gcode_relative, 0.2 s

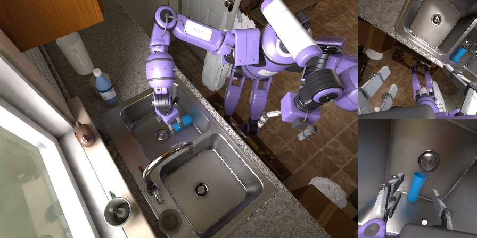R 381 -461 139, -11 10 -99, -61 -79 -1, 80. L 487 -32 454, 0 0 -100, 0 -100 0, 128. Camera 868 -343 1108, -47 -7 -88, -18 98 1

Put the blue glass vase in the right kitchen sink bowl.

T1 G91 G1 X-11.2 Y5.7 Z-29.7 A3.5 B5.1 C-0.7 S80.5
